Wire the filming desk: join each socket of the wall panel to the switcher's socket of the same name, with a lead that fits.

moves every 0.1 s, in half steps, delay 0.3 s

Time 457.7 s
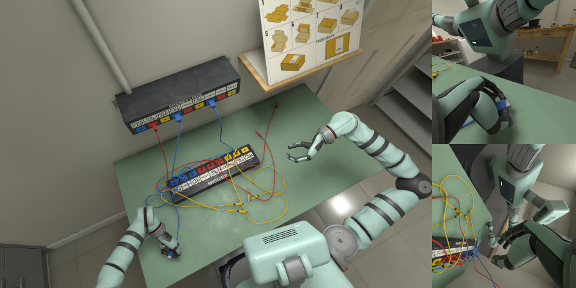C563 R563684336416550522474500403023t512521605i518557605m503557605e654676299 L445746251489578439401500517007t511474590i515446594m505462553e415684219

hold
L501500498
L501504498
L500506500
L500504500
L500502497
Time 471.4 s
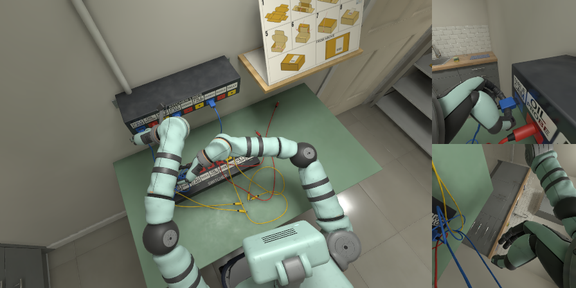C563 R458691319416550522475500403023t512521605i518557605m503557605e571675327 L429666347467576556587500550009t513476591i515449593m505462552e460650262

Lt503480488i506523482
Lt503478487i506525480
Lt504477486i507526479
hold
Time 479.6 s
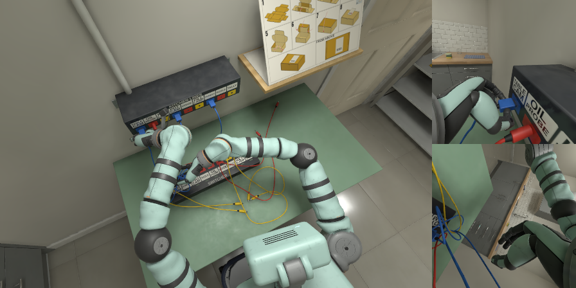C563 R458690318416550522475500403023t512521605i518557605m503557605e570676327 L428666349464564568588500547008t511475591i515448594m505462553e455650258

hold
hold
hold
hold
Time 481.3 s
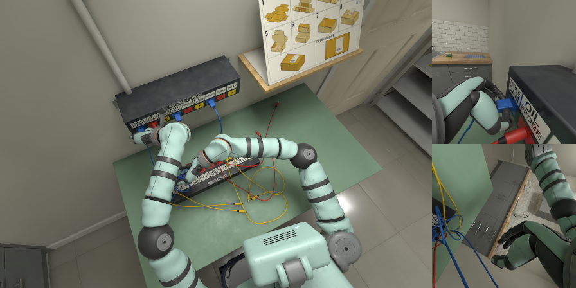C563 R457690318416550522475500403024t512521605i518557605m503557605e570676327 L427666350464564567588500548008t510475591i515448594m505462552e457651260

Rt500482501i497521501m501482482
Rt501473500i496527499m501482469
Rt500474498i495523497m502488465
Rm501496474
Rm501498489
Rm500499495
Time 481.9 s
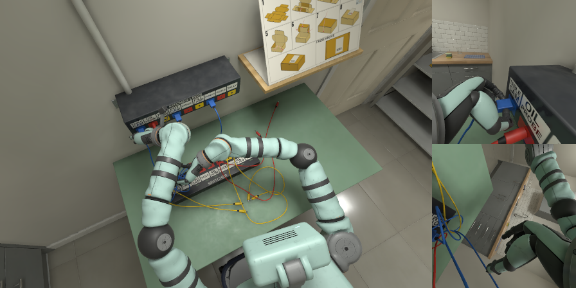C563 R457690318416550522475500403051t513497605i514584606m505538576e570676327 L427666350464564567588500548008t510475591i515448594m505462552e457651260

Ri500501500
R504500501498500496500t500508500i500495501 L500500506t504486493i504517490
R508502499496500486500t500512497i500490498 L500500497500500500500t499500500i500501500
R517506496492502475500t500515490i500488494 L500500494t500501500i500499500
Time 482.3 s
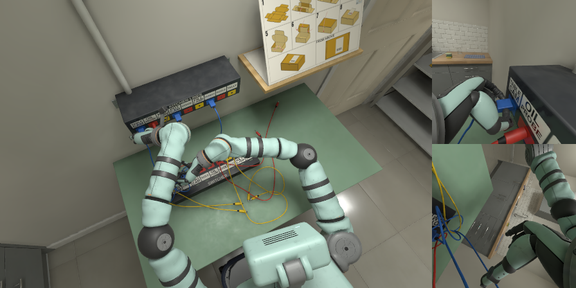C563 R457690318416550522475500403060t513490603i512589604m505536563e570676327 L427666350464564567588500548008t510475591i514448594m505462552e457651260

R526508485487502460500t500513487i500487487 Lt500502500i500498500
R536512478483502446500t500511489i500489488 L504496493t500503500i500498500
R545518475481502439500t501511494i501490492 L506490490t500503500i500497500
R552522473479502435500t501511498i501490498 L512480479t500508500i499491498m500501504
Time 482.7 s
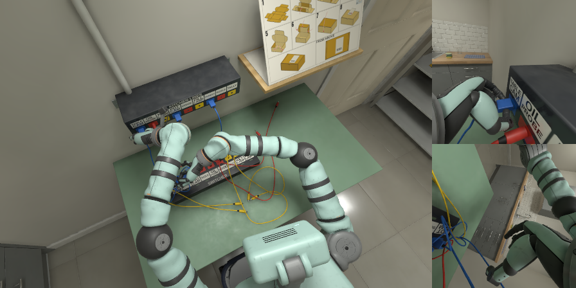C563 R461693318428567519474499404037t513506596i513574599m505536563e569670325 L427667350464564567588500548010t510476591i514447594m505462552e456650259

R558526471479502435500t500505499i501490500 L520472464t502508500i499494498m500502506
R563532469480502434500t500502500i500495500 L525470448498500499500t503504499i500497498m500502506
R564538470478504432500i501496500e464496478 L531470435500498494500t503498500m500500506
R563544469478504432500e462510483 L534474422503496484500t502496499i500501499
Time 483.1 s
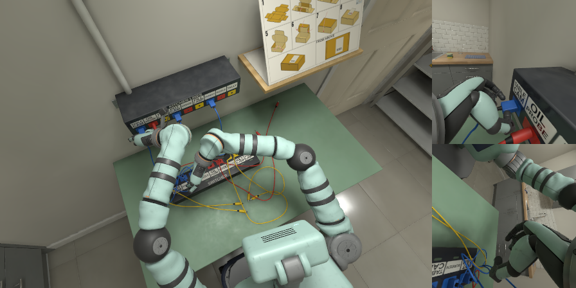C563 R473699312468594507471497404019t514517591i514562592m505536563e563664319 L430663346464564567588500548019t511483591i514440593m505463556e455646255

R564550467477502434500t500502500i500498500e462524492 L537480409507492470500t501496500
R564558470477502434500t501504500 L538492402509488455500m500500502
R562560473478502432500t501504499i501495499m500500499 L539498397512484442500
R556570474480502436500t501501500i500499500 L538508399513480435500e441522443
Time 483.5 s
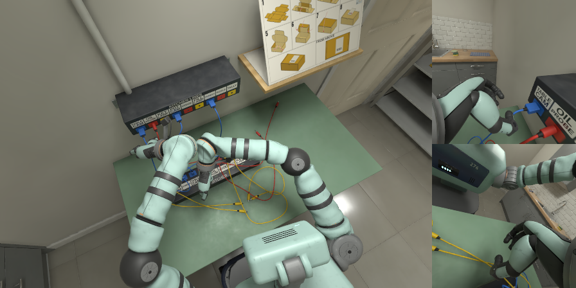C563 R489710305518598491467497405017t513518591i514558592m505536563e557665316 L437659329470566569586487550017t514481590i514441592m505463561e451640241

R550576474481502445500t500503499i500497499 L533514402510476432500e435538453
R542576481486500457500t500501500i499502500 L529518409507474433500
R532570487492500472500 L527522415507474433500
R523554491496500486500m500500501 L526524423506472434500
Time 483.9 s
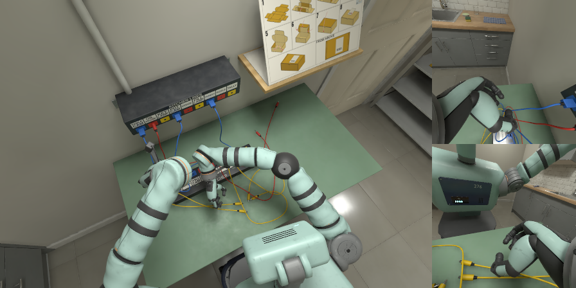C563 R502724299560577477465499406012t514521590i515555591m505536562e551674317 L446660307491568573562447557015t514480591i514441592m505463563e438643226

R516534493498500496500 L522526430503470434500
R509518495 L517528439501468433500
L512530445498468433500
L509530452497468435500
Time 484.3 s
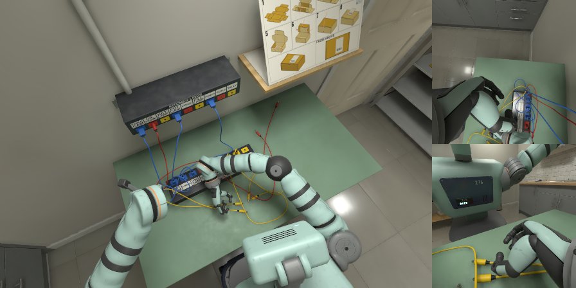C563 R508737298570566474465500406012t514522590i514557591m505536562e550682318 L451666290507563577516423562015t514480591i514441592m505463563e427654215

L505530463494470435500
L503530471492470435500
L500530482489470436500
L495528491487470434500
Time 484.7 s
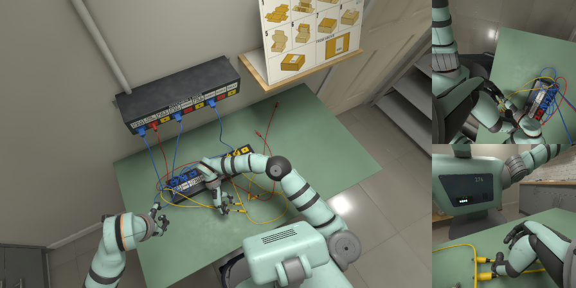C563 R508737297570567474465500406012t514522590i514557591m505536563e550683318 L453673280518558580463429560015t514480591i514441592m505463563e420667201

L490526499486472436500
L487522510485476440500
L486518517484478445500
L489512517486484454500
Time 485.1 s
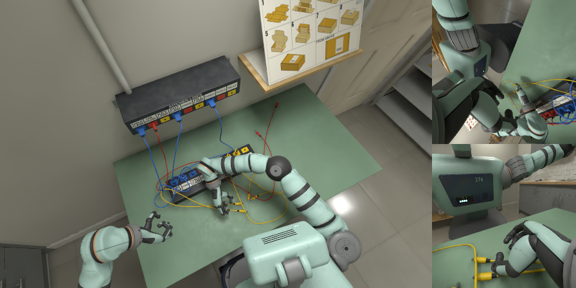C563 R508737297570567474465500406012t514522590i514557591m505536563e550683319 L452680278528554580423463551015t514480591i514441592m505463563e420674190

L493506512492490469500
L496502507494494485500
hold
hold
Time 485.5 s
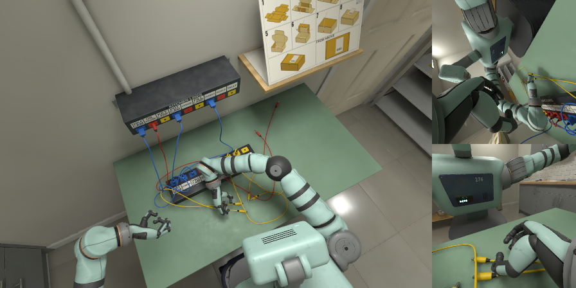C563 R508738298570567474465500406012t514522590i514557591m505536563e550683319 L449684281536550579410498543015t514480591i514441592m505463563e420676188

hold
hold
hold
L504496501
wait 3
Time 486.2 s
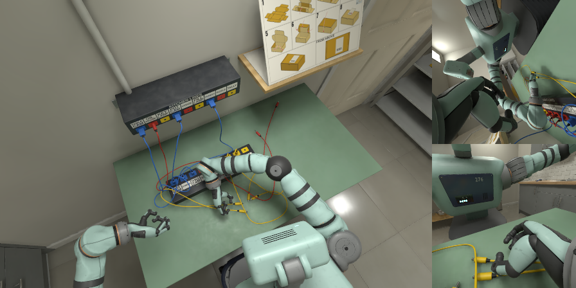C563 R508737297570567474465500406012t514522590i514557591m505536563e550683319 L449684282536551578409500542015t514480591i514441592m505463563e420676189

R511508493500492500500
R519520487500482500500
R528532482500474500500
R536536478499472502500
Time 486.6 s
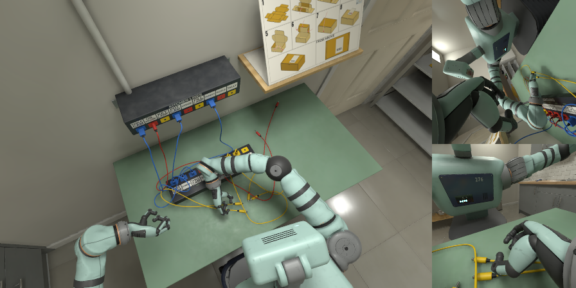C563 R508738297570567475467500406012t514522590i514557591m505536563e549683318 L449684282536551578409500542015t514480591i514441592m505463563e420676189

R541528482500480503500
R542518488502492501500
R535514493
R528516495
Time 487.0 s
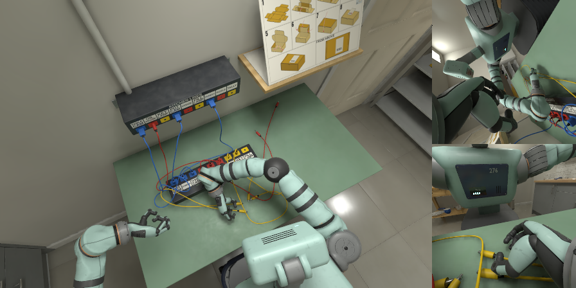C563 R515746294573567488485500401012t514522590i514557591m505536563e549684318 L449684282536551578409500542015t514480591i514441592m505463563e420676189

R521514497
R514512499 L503498500
R508504499
hold
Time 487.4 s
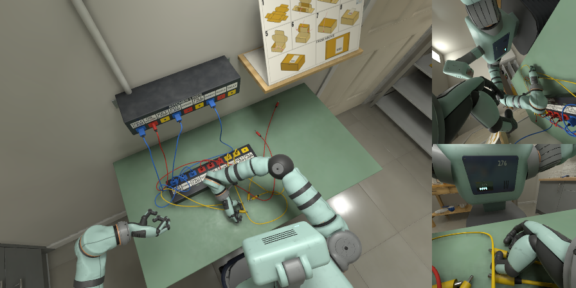C563 R521750293573567489485500401012t515522590i514557591m505536563e553684321 L449684282536551578409500542015t514480591i514441592m505463563e420676189

Ri500500501
hold
Rt499499501
Rm500501499
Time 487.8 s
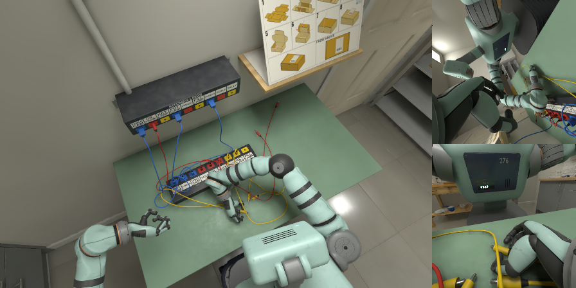C563 R522750293573567489485500401012t515522590i514557591m505536563e553685322 L449684282536551578409500542015t514480591i514441592m505463563e420676189

hold
hold
Rt499500500
Rm500499501
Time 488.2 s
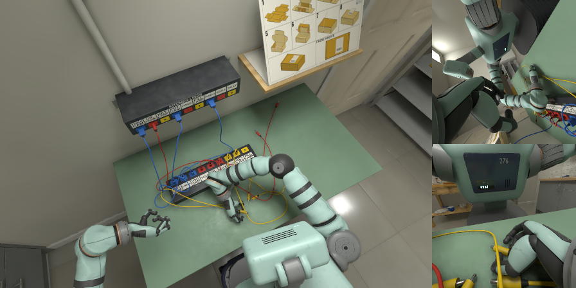C563 R522750293573567489485500401013t515521591i514557592m505537562e553685322 L449684282536551578409500542015t514480591i514441592m505463563e420676189

Rt500505500i500495500
R504498498
hold
Rt500498500i501495500
Ri500495500
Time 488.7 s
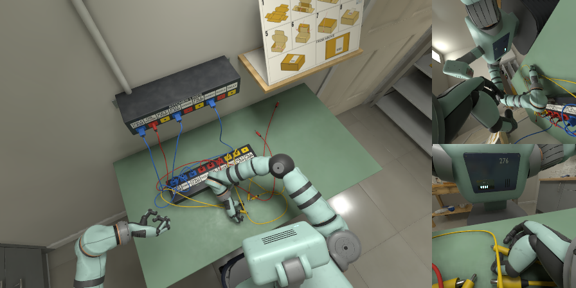C563 R522750293573567489485500401010t515523591i514555592m505536562e554685322 L449684282536551578409500542015t514480591i514441592m505463563e420676189

R504498498
Ri500495500
Ri500495500
R503498500i500495500
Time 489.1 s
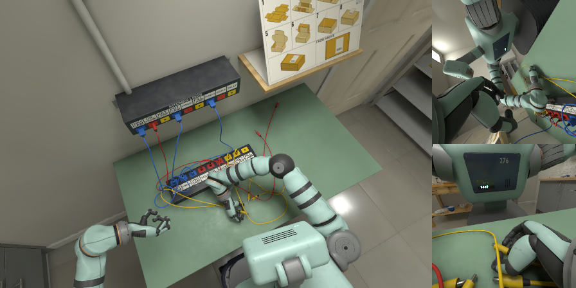C563 R522750293573567489485500401008t515523591i515549592m505536562e554685322 L449684282536551578409500542015t514480591i514441592m505463563e420676189

Rt499502499i500499499
Rt500508497i501494496m500501498
Rt501511496i502492495m500500497
R504498498t501510496i502492495
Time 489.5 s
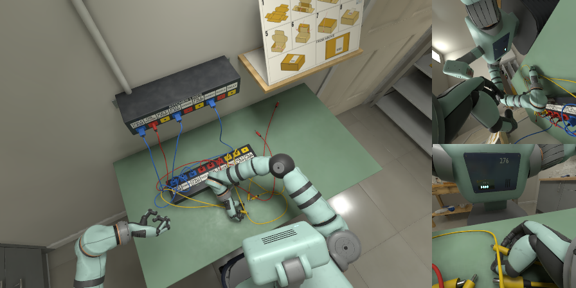C563 R522750293573567489485500401006t515522591i516545592m505536562e554685322 L449684282536551578409500542015t514480591i514441592m505463563e420676189

Rt501511495i502490493m500500497
Rt500513493i500488491
R504498498i500488491
Rt500512494m500500498
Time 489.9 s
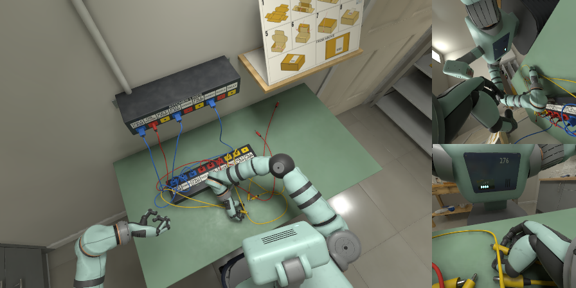C563 R522750293573567489485500401004t516525591i518545592m505537561e554685322 L449684282536551578409500542015t514480591i514441592m505463563e420676189

Rm500500498
Rm500500498
Rt501513494i503487491m500500498
Rt501515492i503485489m500500498
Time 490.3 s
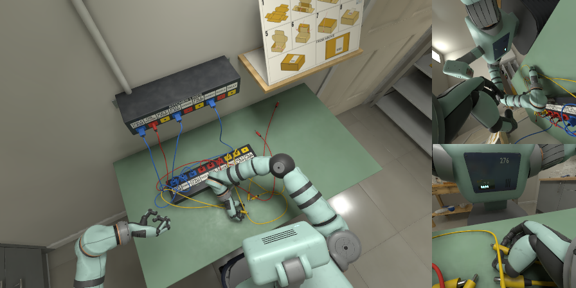C563 R523750293573567489485500401004t515525590i516545592m505538558e554685322 L449684282536551578409500542015t514480591i514441592m505463563e420676189

Rt501516491i503484488m500500498
Rt501517490i504483487m500500498
Rm500500498
Rt501516491
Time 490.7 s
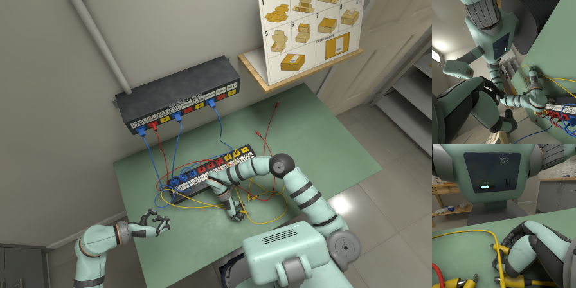C563 R523750293573567489485500401004t515526590i516545592m505539556e554685322 L449684282536551578409500542015t514480591i514441592m505463563e420676189

Rt501513494i503486490m500500498
R498494499t500508496i502489493m500500498
R490490499t500505497i502492494
R477482502m500499499
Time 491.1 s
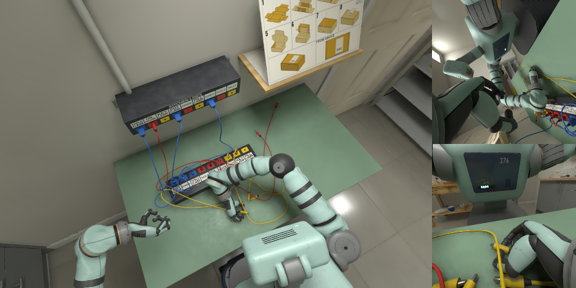C563 R523750293573567489485500401003t515527590i516545592m505539554e554685322 L449684282536551578409500542015t514480591i514441592m505463563e420676189

R465470504
R457454511503502505500
R456442521507504514500
R468432538514508527500i502490494 L515500504
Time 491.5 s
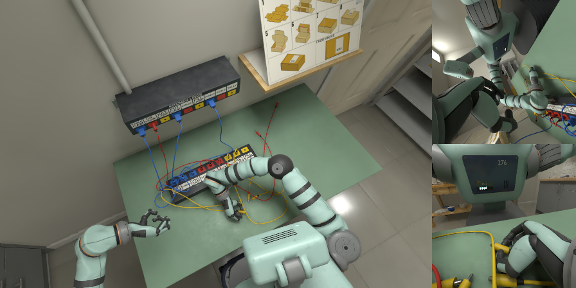C563 R518748293573567489485500401003t515527590i516546592m505538552e550684319 L449684282536551578409500542015t514480591i514441592m505463563e420676189

R484424557519512542500t500505498i502491495 L528504513
R502420575524516552500m500500501 L552510525501500498500
R516420587528518557500t500506497i502490494 L574518536
R528424594528518557500t501508496i503489492 L589524546
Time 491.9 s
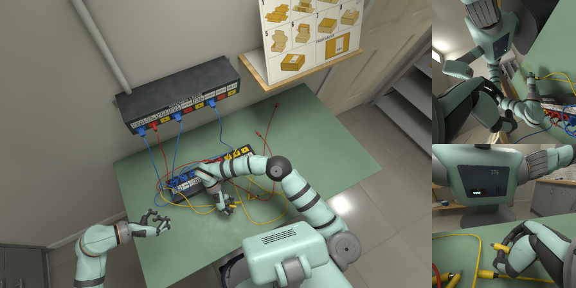C563 R509735300561579491480505402003t515527590i516546592m505538552e555674319 L450684283536551578409500542015t514480591i514441592m505463563e419675190

R537430599526518556500t501510495i503487491 L598528551e494486566
R543438601526518556500t501512494i503485490e620478509 L602530552
R546442601527518554500t502514493i504484488 L605528552
R550452599529518556500t502516492i504483487 L605528552
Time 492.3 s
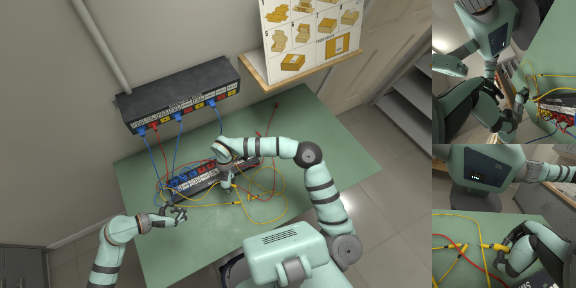C563 R511719321522598504463512408003t515526590i516546591m505538553e581662324 L467690292536550578409501542015t514480591i514441592m505463563e418674200

R553462599529518558500i504483486 L602530552
R548474595528518560500t502515492i504483487 L604530553
R543490586529518558500t502511495i503487491m500500499 L604528553
R533510570527518554500t502509496i503488492 L602528552
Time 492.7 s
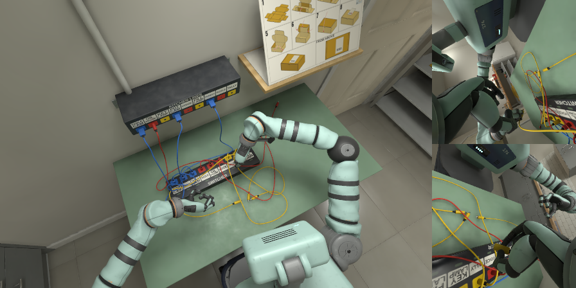C563 R519708345480595524446510417003t515526590i516545592m505538553e608663325 L489697305536550578409500542015t514480591i514441592m505463563e419671221

R522528552523516548500t502511494i503486490 L602530552503500500500
R510548529517510533500t502513493i504485489 L595528548
R501568511510506519500t502515492i504483487m500500501 L585524542
R494572500505504509500t501512494i503486490 L562516531
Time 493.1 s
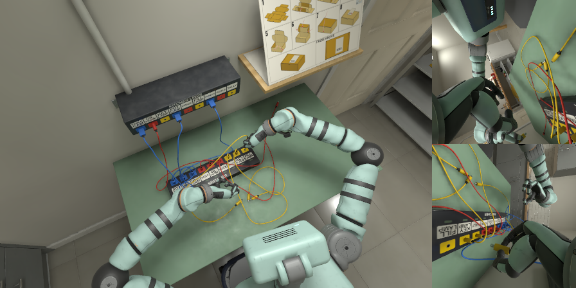C563 R526707363448572546433499426003t515526590i516545592m505538552e626675323 L512704317536551578409500542015t514480591i514441592m505463563e428668244

R491568495t501507497i503490493m500501500 L539510519
R491552492t501505498i502491495m500500499 L520504507
R494530492
R497512495 L500496497
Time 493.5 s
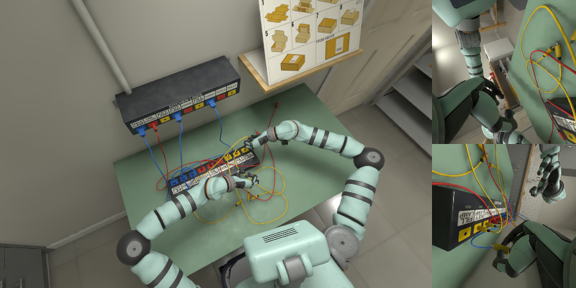C563 R527722367442561553430494429003t515526590i516545592m505538553e629684324 L528709327536550579409500542015t514480591i514441592m505463563e438668258

hold
hold
R500496497
hold
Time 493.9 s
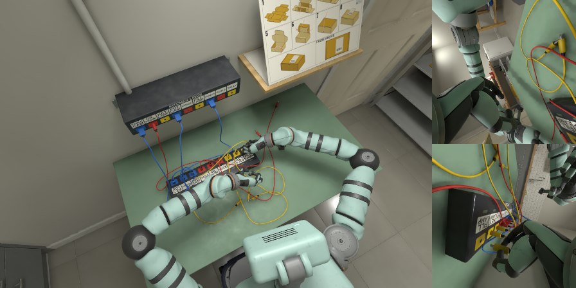C563 R526729366442561553430494429003t515526590i516545592m505538552e629686325 L530710327536550579409500542015t514480591i514441592m505463563e439668259

L498496496
R495494496 L495496496
hold
L498498496
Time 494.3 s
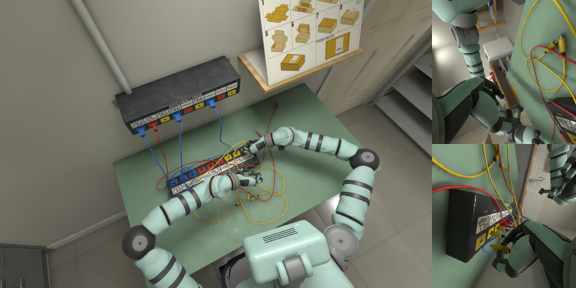C563 R526729366442561553430494429003t515526590i516545592m505538551e629686325 L530710328536550579409500542015t514480591i514441592m505463563e439668259

hold
hold
R500502497500500497500
R501508496498500493500
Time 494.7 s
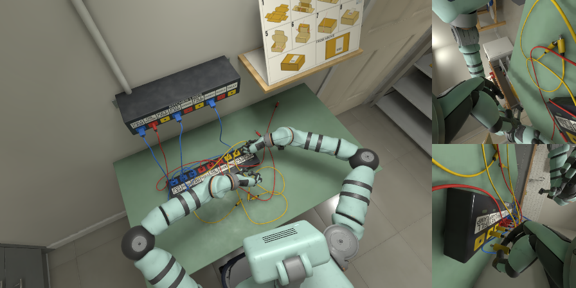C563 R525728366442561553430494429003t515526590i516545592m505538551e628686325 L529710327536550579409500542015t514480591i514441592m505463563e439668258

R501514496496500492500
R500516497498500490500
R500516497498500493500
R500514497498500496500
